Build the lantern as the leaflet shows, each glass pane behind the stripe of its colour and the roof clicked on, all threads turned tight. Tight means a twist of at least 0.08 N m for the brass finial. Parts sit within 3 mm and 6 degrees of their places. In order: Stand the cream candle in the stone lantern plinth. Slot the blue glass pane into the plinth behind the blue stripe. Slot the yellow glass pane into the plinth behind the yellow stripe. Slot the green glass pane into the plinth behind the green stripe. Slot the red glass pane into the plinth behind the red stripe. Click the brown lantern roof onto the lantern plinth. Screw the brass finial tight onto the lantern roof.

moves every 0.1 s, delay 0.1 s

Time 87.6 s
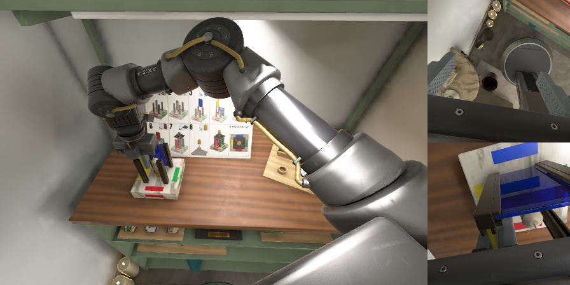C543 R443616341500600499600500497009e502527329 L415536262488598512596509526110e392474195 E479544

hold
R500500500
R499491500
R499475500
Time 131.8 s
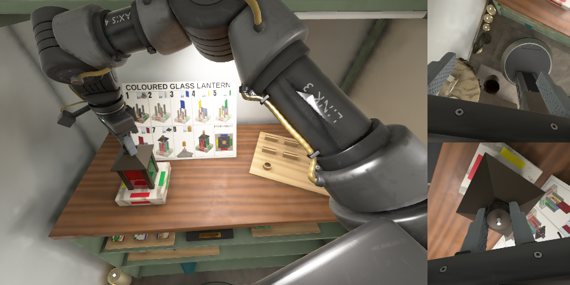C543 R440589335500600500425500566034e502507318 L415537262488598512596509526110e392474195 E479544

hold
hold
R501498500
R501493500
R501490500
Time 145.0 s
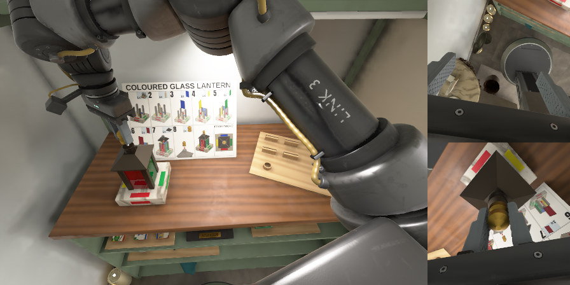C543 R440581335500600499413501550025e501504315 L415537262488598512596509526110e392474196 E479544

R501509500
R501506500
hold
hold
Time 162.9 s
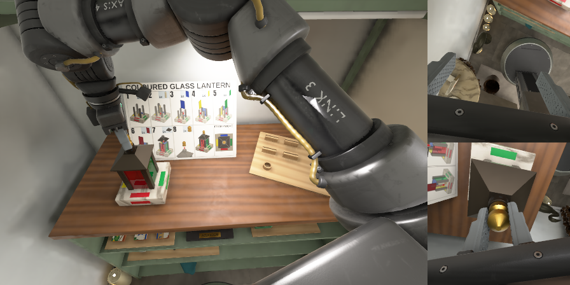C543 R440583335500600500530500405025e501506317 L415537262488598512596509526110e392474196 E479544

R500501500500554500500e500499499
R500501500500554500500e500499499
R500501500500554500500e499502501
R500501500500554500500
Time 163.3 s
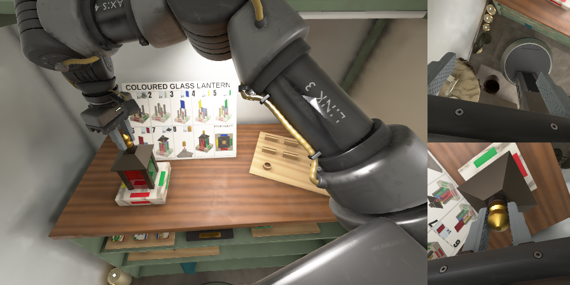C543 R440583335500600500447500416025e501506317 L415536262488598512596509526110e392474196 E479544

R500501500500542500500e499505503
R500501500500522500500
R500500500500507500500
hold
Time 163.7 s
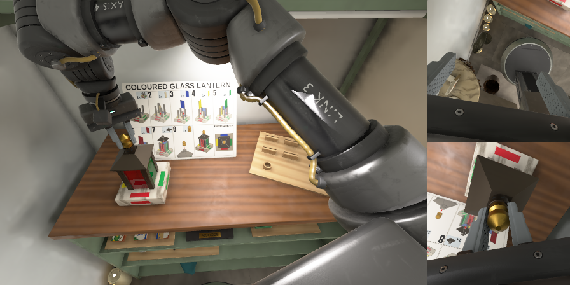C543 R440583335500600500419500442025e501507317 L415536262488598512596509526110e392474196 E479544

hold
R500500500500499500510
hold
R500500500500500500500
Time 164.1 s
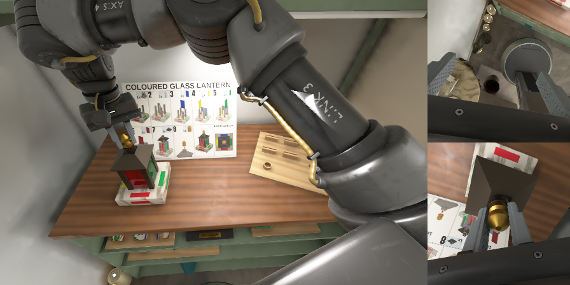C543 R440583335500600500419500442030e501507317 L415536262488598512596509526110e392474196 E479544

hold
R500500500500494500500
R500500500500484500500
R500499499500470500500
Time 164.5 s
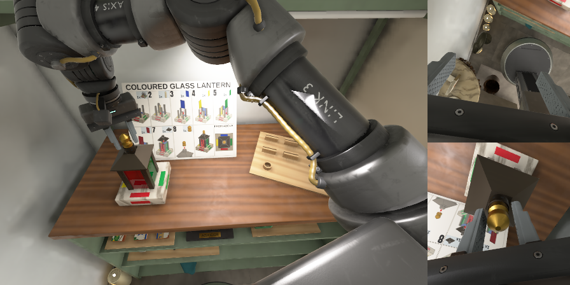C543 R440583335500600500428500431035e501507317 L415536262488598512596509526110e392474195 E479544

R501499499500457500500
R501499499500449500500
R501499500500446500500e502486491
R500500500499446500500
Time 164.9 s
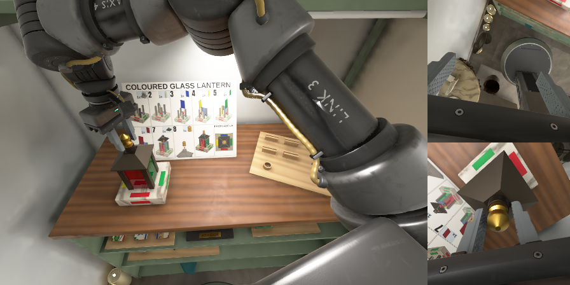C543 R440583334500600500482500402035e502503314 L415536262488598512596509526110e392474195 E479544

R500500500499445500500
R500500500500445500500
R500500500500445501500e502494495
R501499500500446501500e501497499
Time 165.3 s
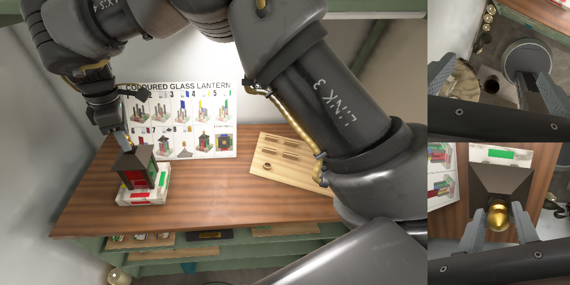C543 R440583334500600500564499423035e502499311 L415537262488598512596509526110e392473196 E479544

R501500500500446500500e501500501
R501500500500445500500
R500501500499445500500e500500500
R500499500500445500500e501501502
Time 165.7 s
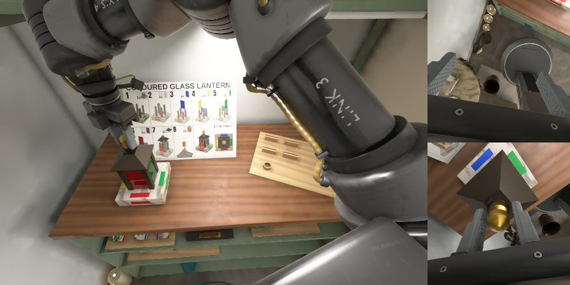C543 R440584334501600500598499480035e502499311 L415537262488598512596509526110e392474196 E479544

R500499500500445500500
R501500500500445500500e501500500
R501500500499445500500
R500500500499446500500e501502502
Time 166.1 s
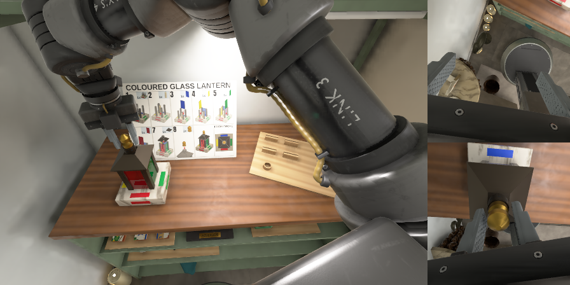C543 R441583334501600499578500562035e502499311 L415537262488598512596509526110e392474196 E479544

R500499501500446500500e501500501
R500500501500446501500e501500502
R501500500500445500500e501500500
R501500500500445500500e500501501
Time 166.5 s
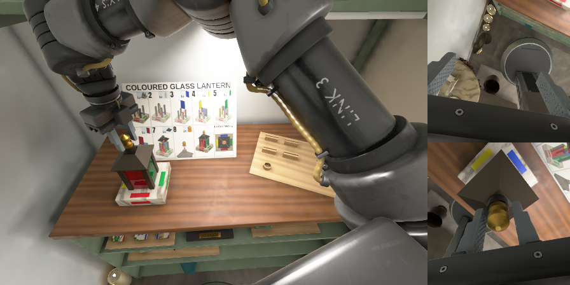C543 R441583335501600500523500597035e503499311 L415537262488598512596509526110e392474196 E479544

R500500500500445500500e500500500
R500500500499446500500e500500500
R500500500499445500500e500500499
R500500500500456500500
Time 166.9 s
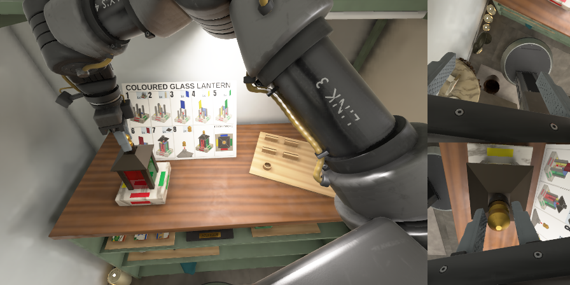C543 R441583335501600500441501581035e502499311 L415537262488598512596509526110e392474196 E479544

R500500500500477500500
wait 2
R500500500500500500500
hold
R500499500500500500497
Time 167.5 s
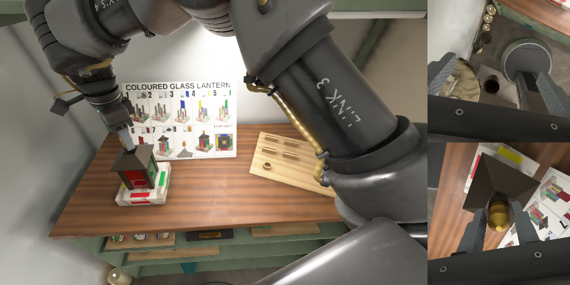C543 R440583335501600500432501573035e502498310 L415537262488598512596509526110e392474195 E479544

R500499500500500500496
hold
R500500500500500500497
hold
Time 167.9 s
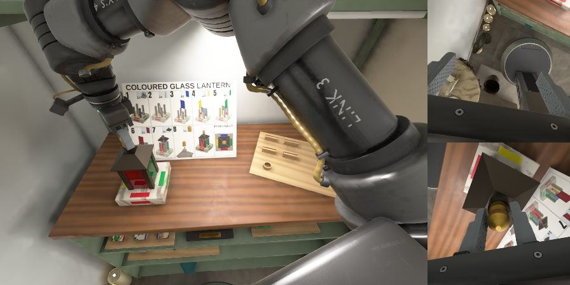C543 R440583335501600500432501573028e502498310 L415537262488598512596509526110e392474196 E479544

R501500500500500500497
hold
R501500500500500500497
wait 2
R500500500500502500500
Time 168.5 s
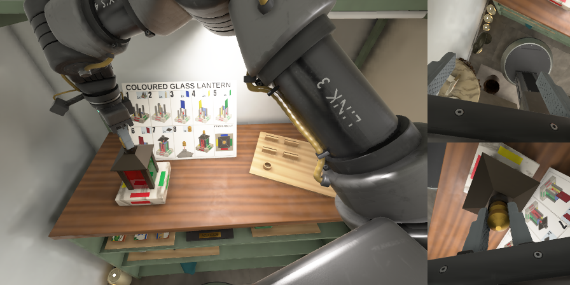C543 R441583335501600500432501573025e502498310 L415537262488598512596509526110e392474196 E479544

R500500500500511500500
R501501500500523500500
R501501500500538500500
R501501500500549500500
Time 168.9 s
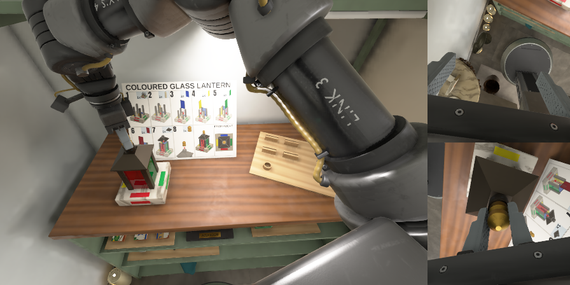C543 R441583335501600500457501590025e502500312 L415537262488598512596509526110e392474196 E479544

R501501500500554500500
R501501500500556500500
R501501500501556500500
R501501500501555500500
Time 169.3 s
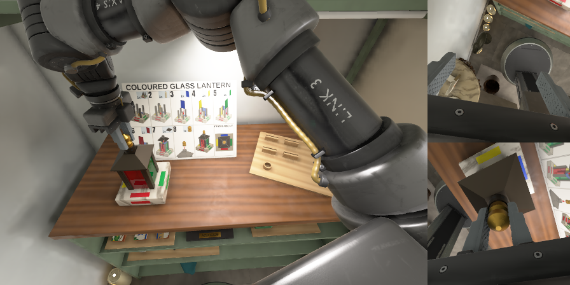C543 R441583335500600500532500595025e502504316 L415537262488598512596509526110e392474196 E479544

R501501499500555500500e498508506
R501501499500556500500e498502501
R500501499500556500500e499501500
R500501499500556500500e499501500
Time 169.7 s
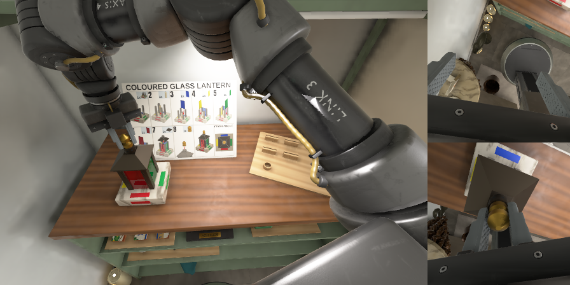C543 R440583334500600500590500544025e502506317 L415537262488598512596509526110e392474196 E479544

R500501499499555500500e499501500
R500501499500555499500e499501499
R500501500500555499500e499501499
R500501500500556500500e499500500
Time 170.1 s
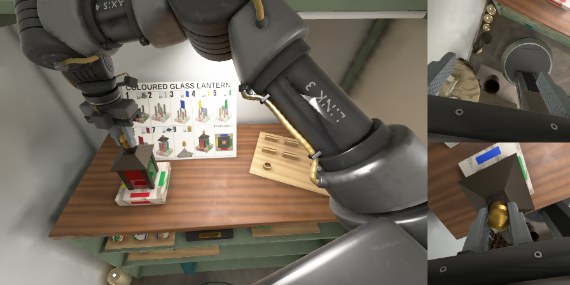C543 R440584334500600500595500468025e501506317 L415537262488598512596509526110e392474196 E479544

R500501500500556500500e500500500
R500501500500556500500e499501500
R500501500500556500500e499502500
R500501500500552500500e499502500
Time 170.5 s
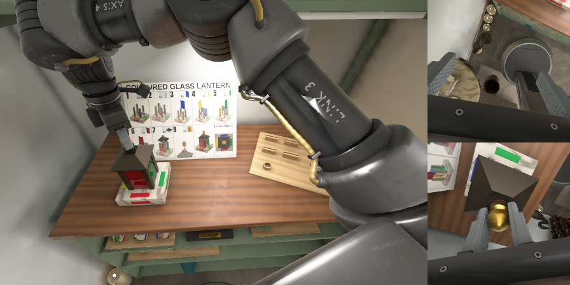C543 R440583335500600500535500406025e501506317 L415536262488598512596509526110e392474196 E479544

R500501500500534500500
hold
R500501500500503500500
hold
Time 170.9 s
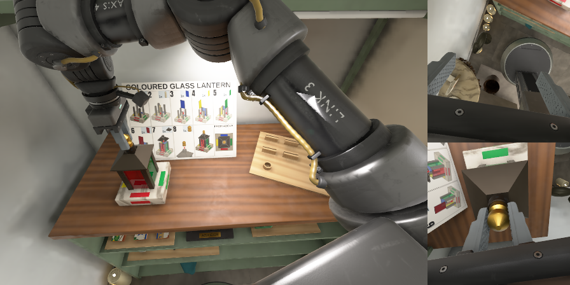C543 R440583335500600500515500401025e501507317 L415536262488598512596509526110e392474196 E479544

hold
R500501500500510500496e500497499
R500502500500521500500
R500502500500527500500e500500500
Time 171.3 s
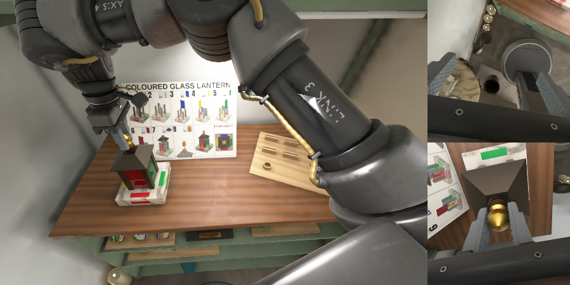C543 R440584335500600500502500400025e501507317 L415537262488598512596509526110e392474196 E479544

R500502500500527500500
R501501500500527500500e500501501
R500501500500528500500e500500500
R500501500499528500500
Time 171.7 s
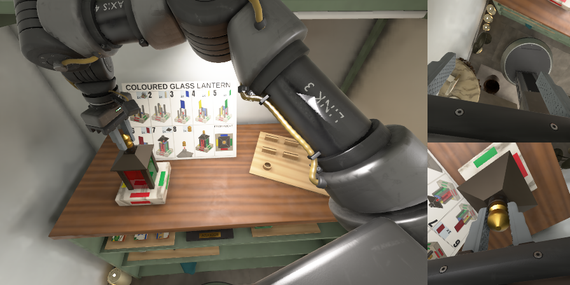C543 R440584335500600500459500409026e501506317 L415537262488598512596509526110e392474195 E479544

R500501500500528500500e499502501
R500501500500528500500
R500501500500528500500e500499500
R500500500500528500500
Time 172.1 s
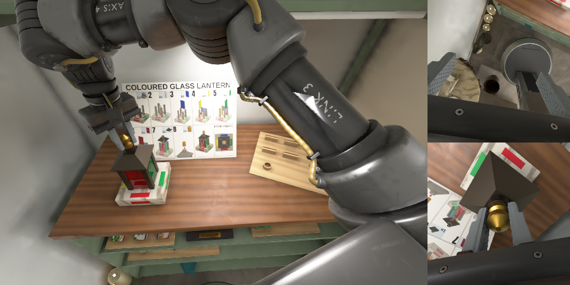C543 R440584335500600499431500428025e501507317 L415537262488598512596509526110e392474196 E479544

R500500500500526500500
R500500500500517500500
hold
hold
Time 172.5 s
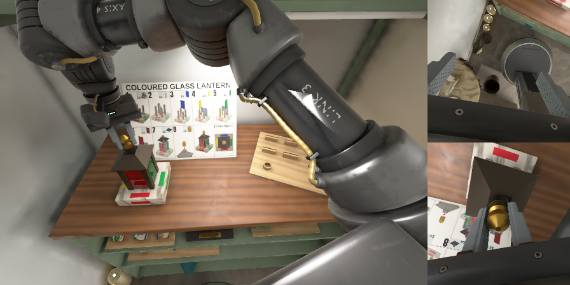C543 R440584335500600500416500446025e501508318 L415537262488598512596509526110e392474195 E479544

hold
R500500499500501500515
hold
hold
hold
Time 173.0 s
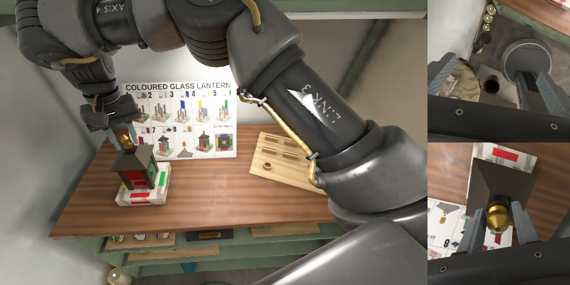C543 R440584335500600500415500447040e501508318 L415537262488598512596509526110e392474196 E479544

R501493501
R501481501
R500470499501499501500e502478483
R500467495501498502500e506474482
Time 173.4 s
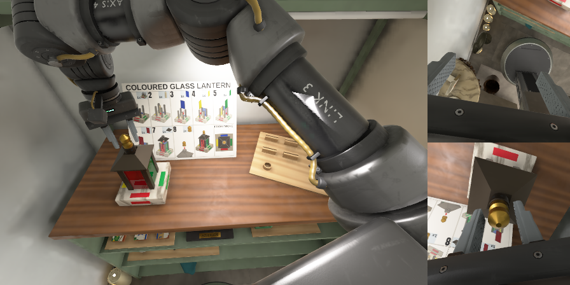C543 R440579335500600500415500447040e501504314 L415537262488598512596509526110e392474195 E479544

R502471487502496502500e511477489
R503480478502492503500e515481497
R503487470502489502500
R503490466500486500500
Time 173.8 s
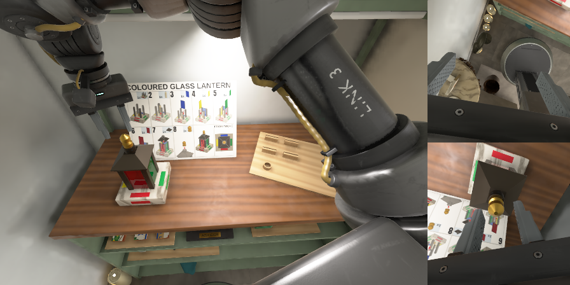C543 R441569328497600502420499440040e507496312 L415537262488598512596509526110e392474196 E479544

R502492464499488498500
R501496467498491497500
R500499477498495497500
R500500490
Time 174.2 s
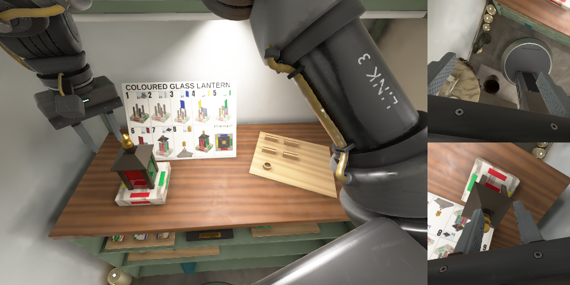C543 R442566314499600501430500429040e506493308 L415537262488598512596509526110e392474196 E479544

hold
hold
hold
hold
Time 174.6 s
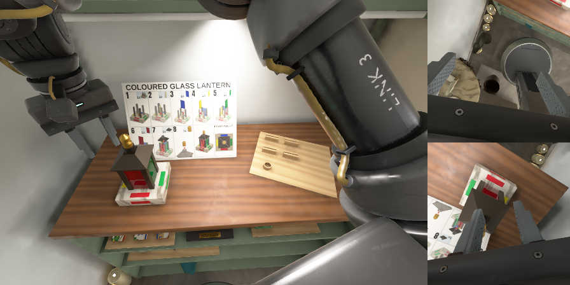C543 R442566313500600500430500428040e506493307 L415537262488598512596509526110e392474195 E479544

hold
hold
hold
hold
